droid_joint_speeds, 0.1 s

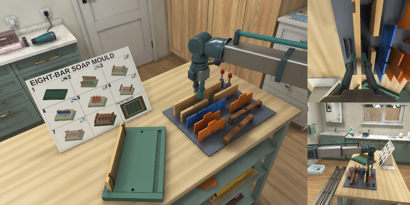R joints 72 91 189 156 0 -91 108, 305 -764 76, 0 0 -100, -1 100 0, 11. Torso joints 618. Base. Camera 810 -191 657, -35 -70 -63, -85 52 -10

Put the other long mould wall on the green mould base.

[-0.01, 0.28, 0.009, 0.011, 0.00, -0.28, 0.01, 1.00, 0.000, 0.000, 0.000, 0.00]
